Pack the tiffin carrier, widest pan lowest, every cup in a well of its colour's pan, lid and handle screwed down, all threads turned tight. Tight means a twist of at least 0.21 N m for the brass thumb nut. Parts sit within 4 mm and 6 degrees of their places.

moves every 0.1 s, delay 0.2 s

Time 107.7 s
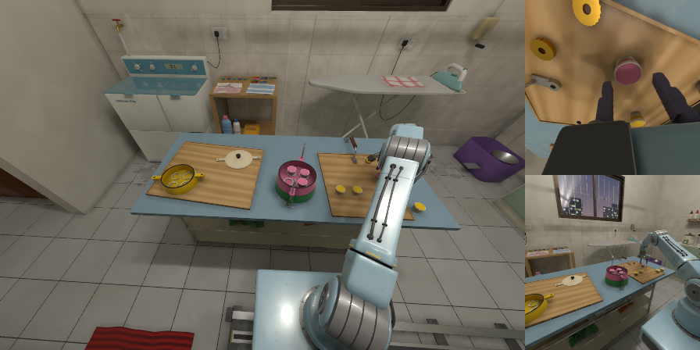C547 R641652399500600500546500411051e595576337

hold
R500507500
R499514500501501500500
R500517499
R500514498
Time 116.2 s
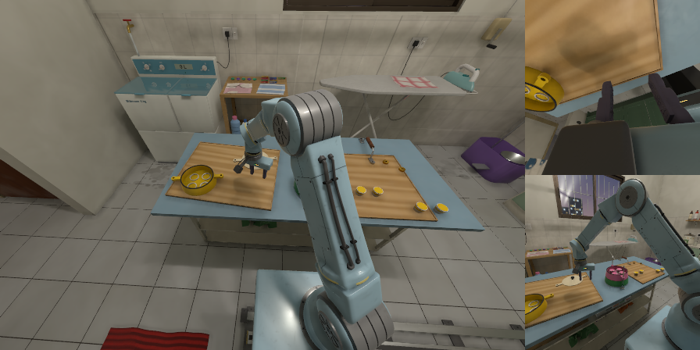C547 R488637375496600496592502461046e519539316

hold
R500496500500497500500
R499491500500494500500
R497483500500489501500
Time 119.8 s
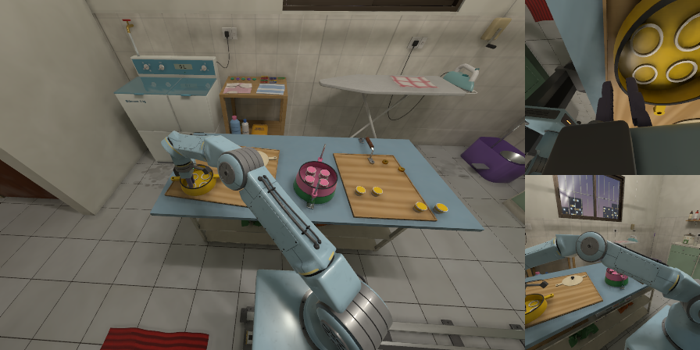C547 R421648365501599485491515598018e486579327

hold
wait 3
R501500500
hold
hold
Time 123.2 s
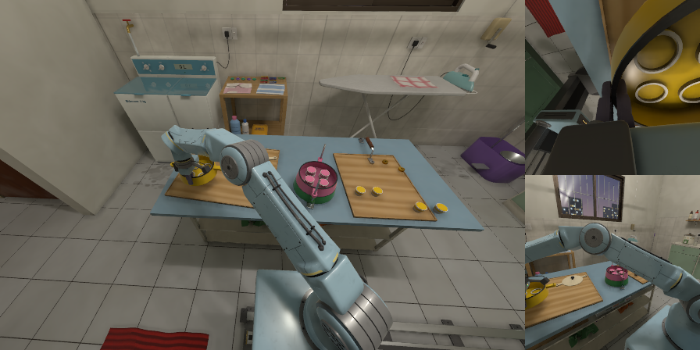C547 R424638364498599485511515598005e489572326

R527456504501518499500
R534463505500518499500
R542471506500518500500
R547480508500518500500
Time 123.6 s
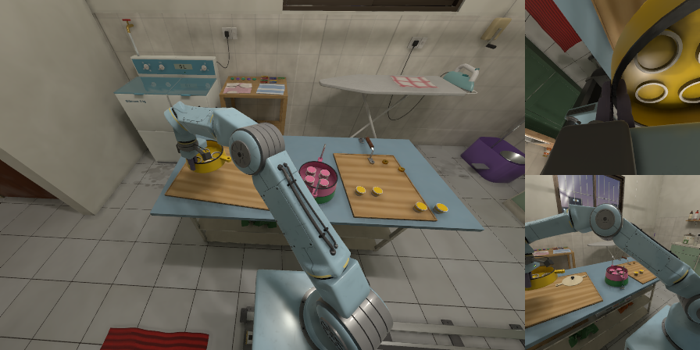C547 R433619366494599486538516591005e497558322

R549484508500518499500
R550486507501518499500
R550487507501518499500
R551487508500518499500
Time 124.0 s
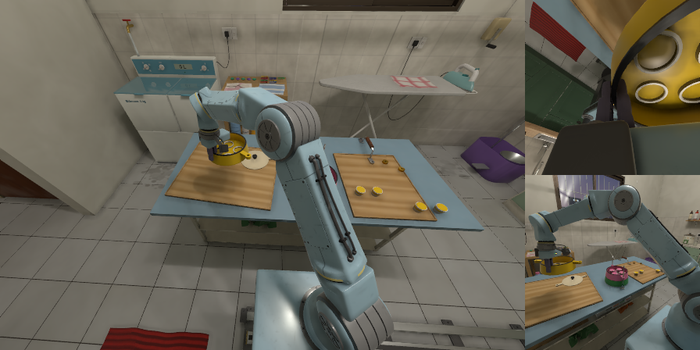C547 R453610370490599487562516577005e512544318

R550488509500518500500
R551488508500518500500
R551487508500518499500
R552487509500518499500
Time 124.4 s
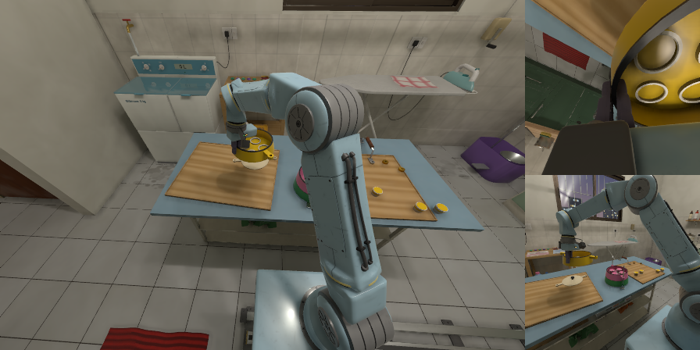C547 R475605373486599490581517557005e525535313

R552487508500518499500
R552487508500518499500
R551488508500518499500
R551490509500518500500
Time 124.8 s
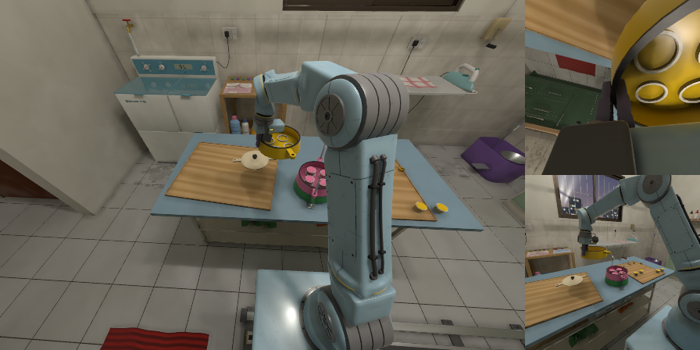C547 R498599377485599494593516532005e535529308

R552493509500518499500
R552498508500518499500
R550507508500518499500
R548516507500518499500
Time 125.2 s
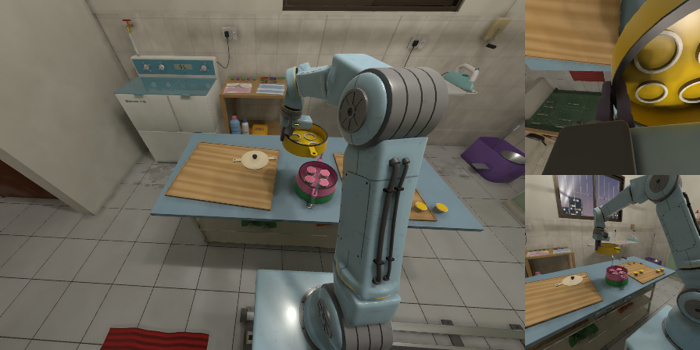C547 R520596382484599498598516505005e542527304

R537528506500517499500
R525535504500516499500
R513531503500512499500
R505521501500507499500
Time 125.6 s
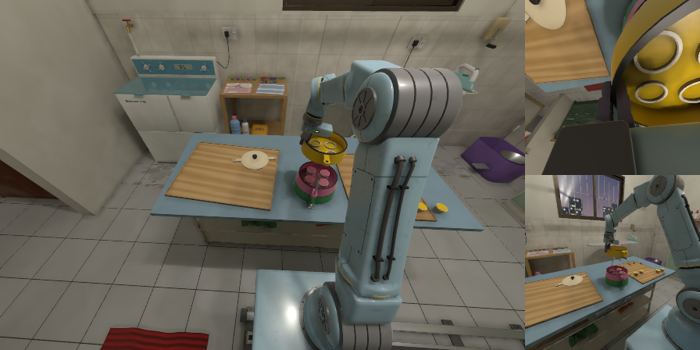C547 R538605385484599502596516479005e548527306

R500510499500503499500
R499504499
R500501500
hold
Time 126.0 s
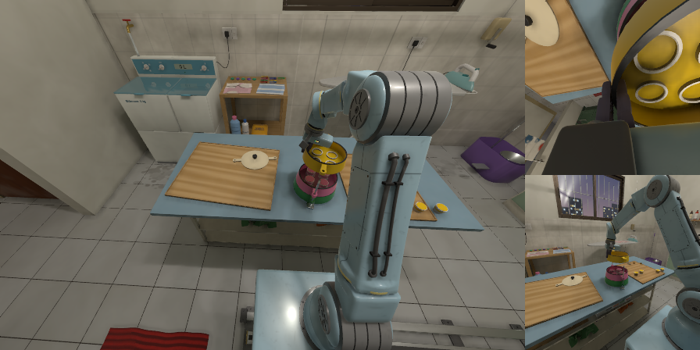C547 R541613385484599504594516470005e548529309

hold
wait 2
R500506500
R500514500500500498500
R500520500
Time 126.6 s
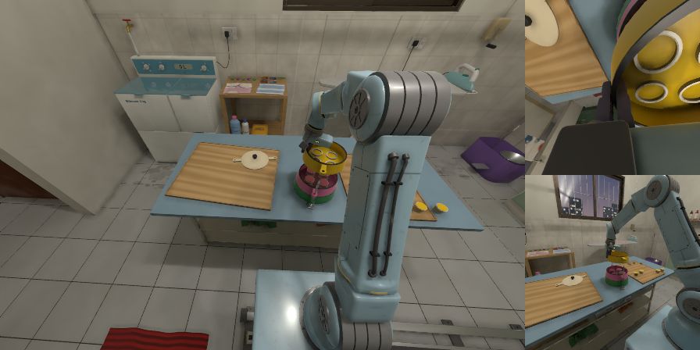C547 R541614385484599504594516470005e548529309

R500520500499500498500
R500516500
R500513500500500499500
R500516499
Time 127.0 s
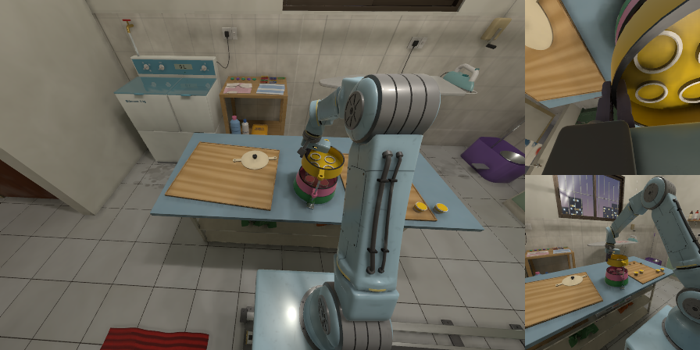C547 R541621385486599504594515470005e548531312

R501522500
R500523500
R500519500
R500513500
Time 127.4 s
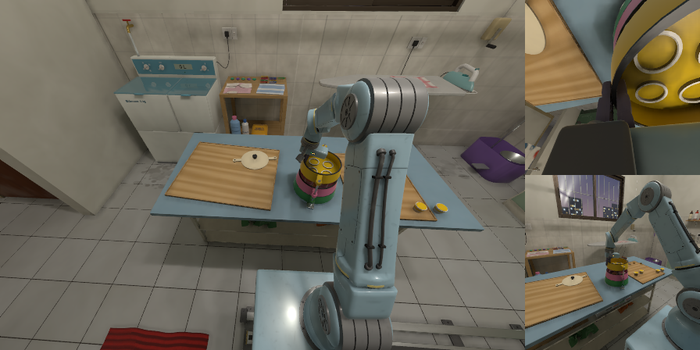C547 R541629385486599504594514470005e548533315

R501507500
R501502499
R500501499
hold
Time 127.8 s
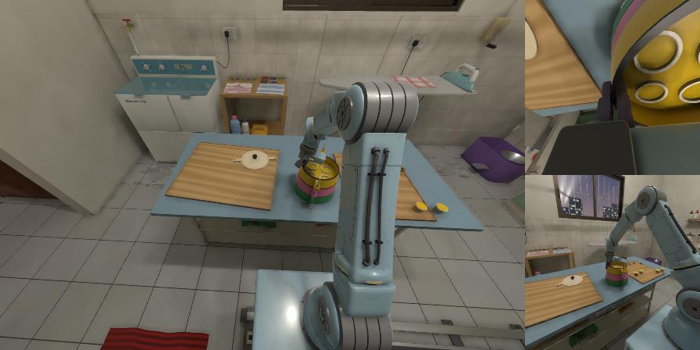C547 R541636385486599504594514470006e548536318

hold
R500499500
hold
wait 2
R500500500501500500510
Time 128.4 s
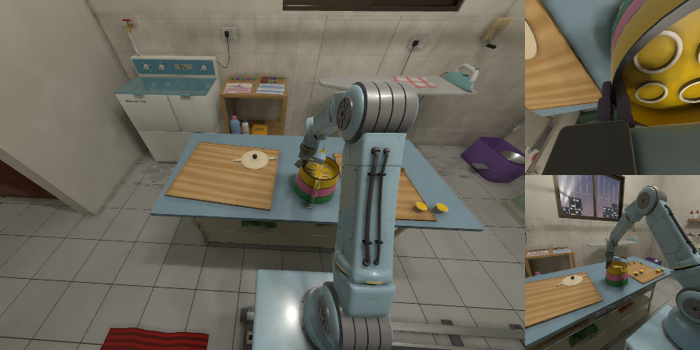C547 R541636385486599504594514470006e548536318

R500500500501500500509
hold
hold
hold
hold
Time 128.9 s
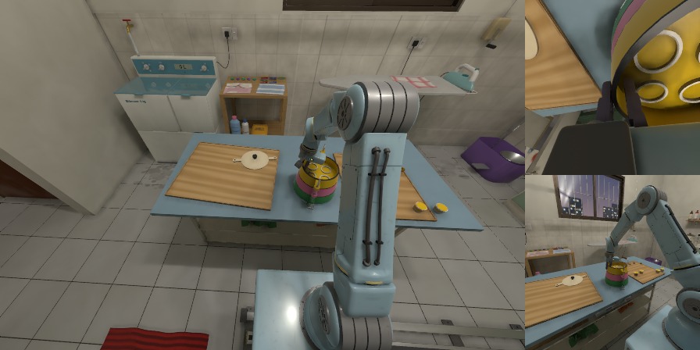C547 R541636385486599505594515470015e548535318

R501493500499500500500
R502485499
R504475498
R508471497500498499500
R523477494499494498500
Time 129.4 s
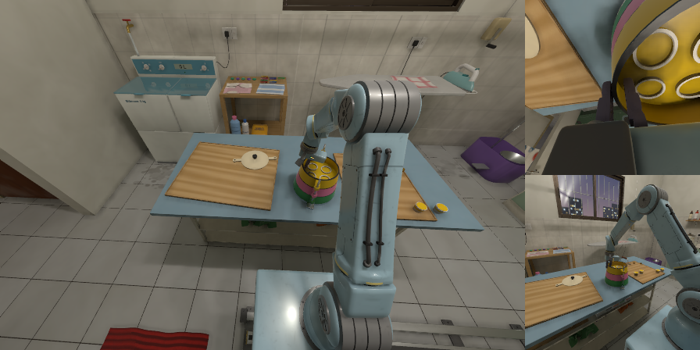C547 R541632385486599504594514470015e548534317

R539487490499490497500
R549495488499488496500
R551499486499488496536
R551503487499490496500
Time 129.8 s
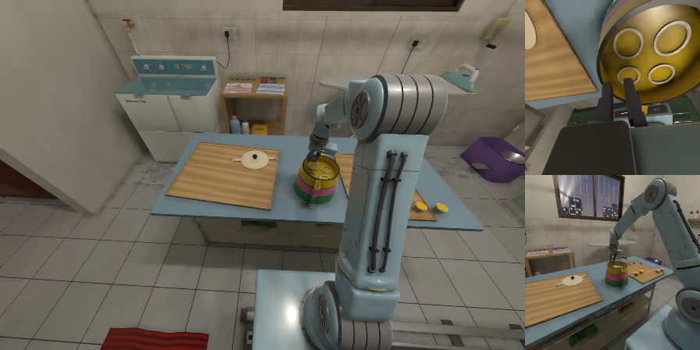C547 R551623383489599502597512478015e552531311

R552505487500493497500
R552506488500494498500
R552508488500494498500
R550513488499494498500
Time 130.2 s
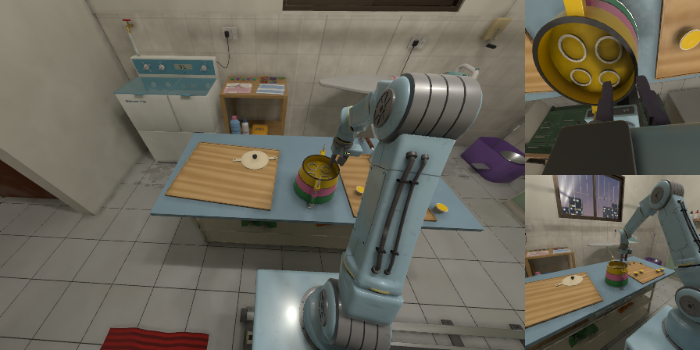C547 R573624377494600500600506493038e561530309

R549518488499494498500
R542528491500494497500
R532537493500495497500
R519544495500496498500
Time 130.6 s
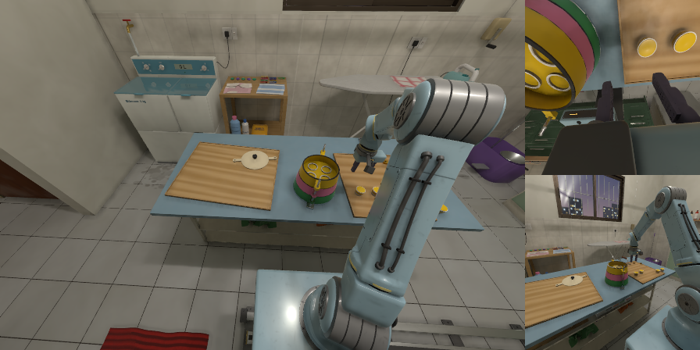C547 R596629372496600499600504502051e571533310

R509545498500497499500
R502534499
R500521500
R500510500
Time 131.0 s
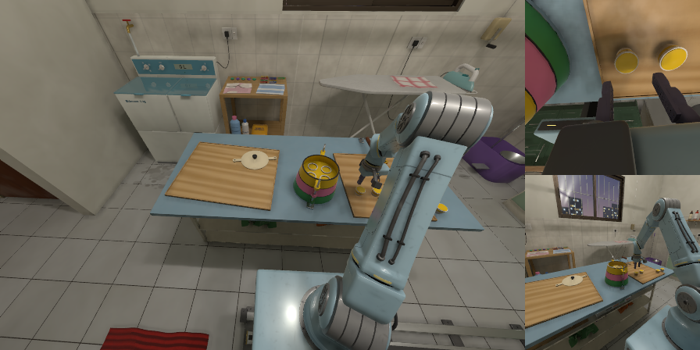C547 R605647370499600499600501509051e578541317

R500504500
hold
hold
hold
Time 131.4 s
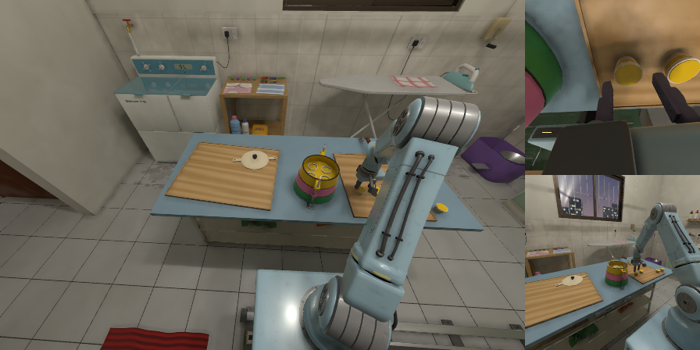C547 R606653370500600499600501509051e580544320

R500507500501499500500
R500514500
R501517500
R501514500
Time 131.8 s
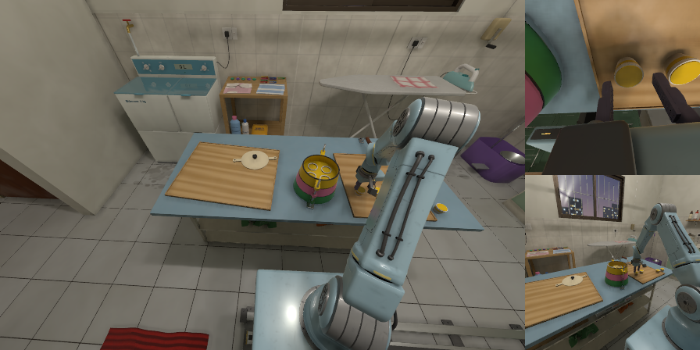C547 R606655370500600500600500510051e580544320

R501509500
R501505501
hold
R500500500
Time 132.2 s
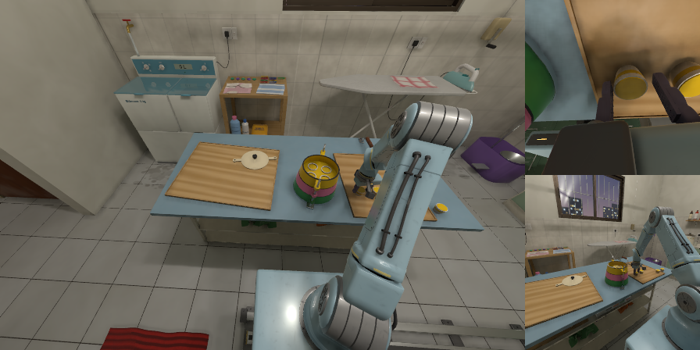C547 R606660370500600500600500510051e582547322

R500499499500500500487
R500500500
hold
hold
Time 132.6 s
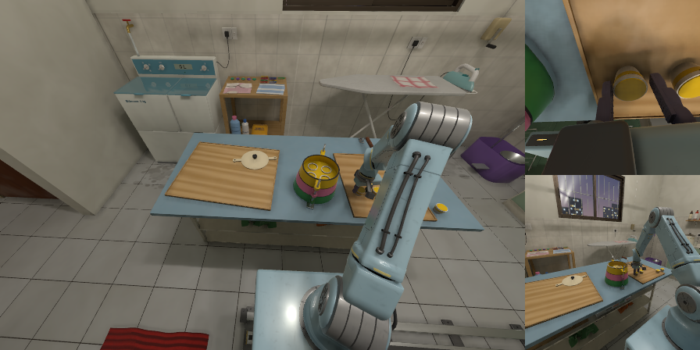C547 R606660370500600500600500510043e582547323

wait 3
R500492500
R500482500
R498467500500498499500
R495454501500496499500
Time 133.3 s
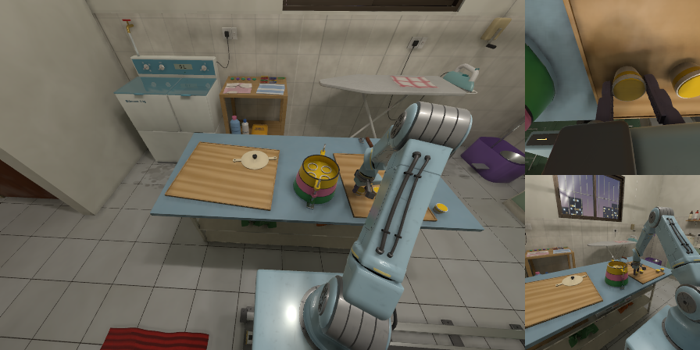C548 R606659370499600500600501510040e582547322

R490449503500496500500
R484450505500496501500
R474454508500496500500
R466461510500495500500
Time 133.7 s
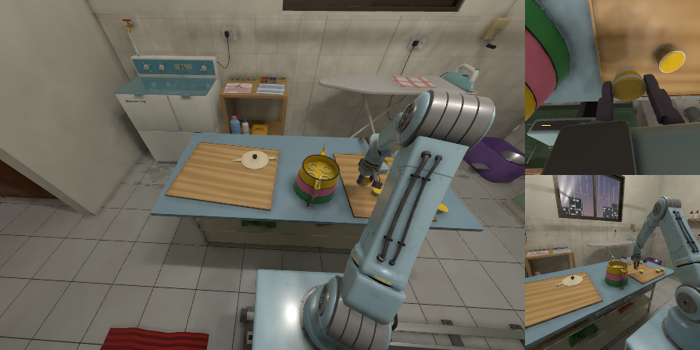C547 R604641371500600500599500514040e577538315

R459471513500495500500
R454480514500496500500
R450487515500496500500
R449493516500495500500
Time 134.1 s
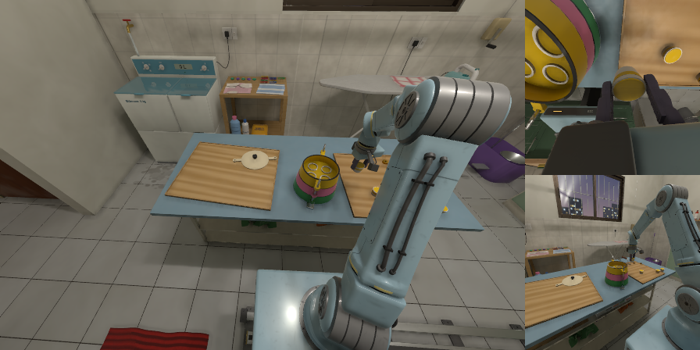C547 R590624375500600500598500521040e567531308

R449502516500493500500
R450510516500491500500
R455519515500490501500
R462524512500491501500
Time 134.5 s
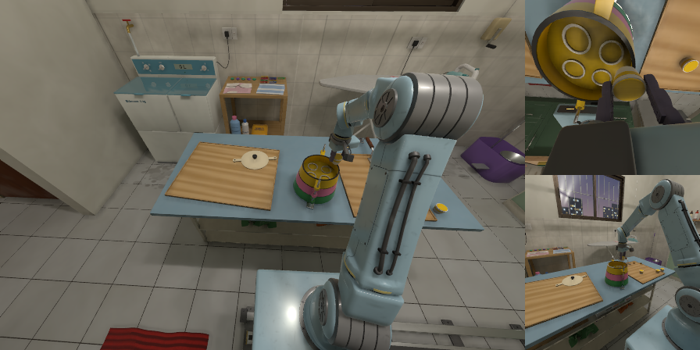C547 R568621381500600500596499528040e558530310

R476523508500494500500
R489517503500497500500
R498510501
R500504500
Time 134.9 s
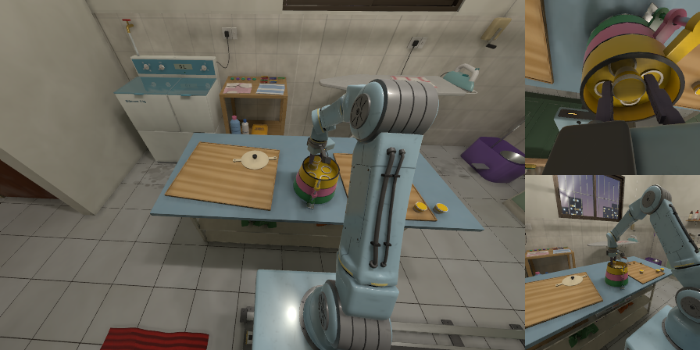C547 R552630386500600500592500540040e553535317

hold
hold
hold
R501504500
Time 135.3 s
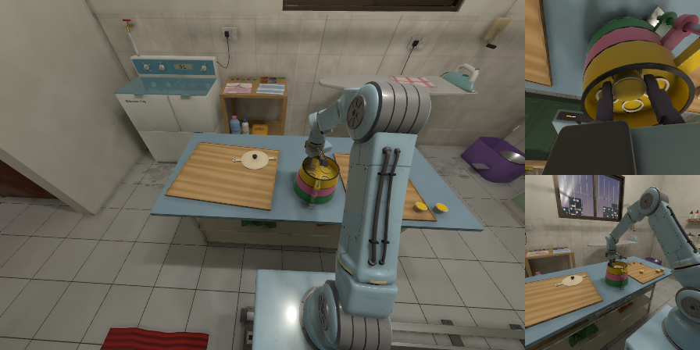C547 R551633386500600500591500541040e553536319

R501507500
R501507500
R500505500500500500506
hold
hold
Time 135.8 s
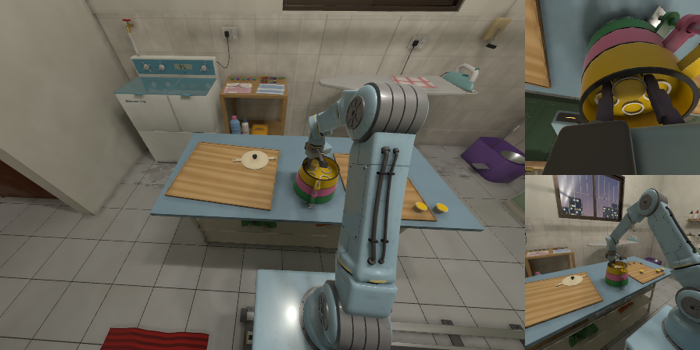C547 R551635386500600500591500541040e553537319

hold
hold
hold
R500492500
R500484500
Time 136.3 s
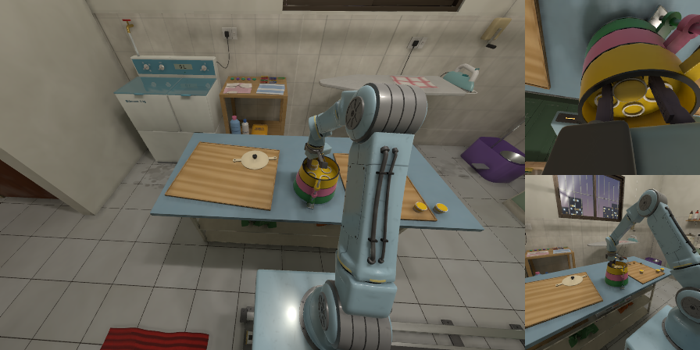C547 R551636386500600500591500541046e553537320

R502477499
R506474497
R521479494499499500500
R537489490
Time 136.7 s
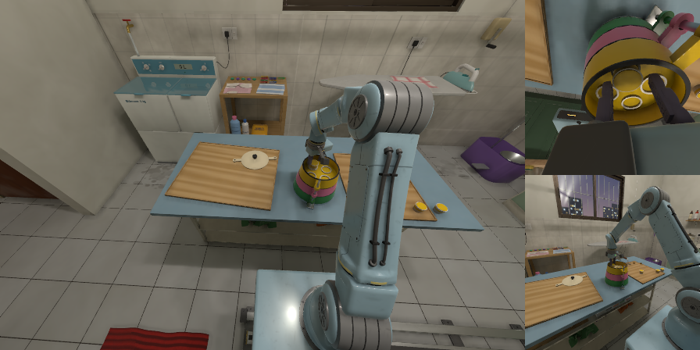C547 R551630386500600500591500541046e553535317

R548496488500499500500
R549500486500498500505
R550502486
R550503487500499500500
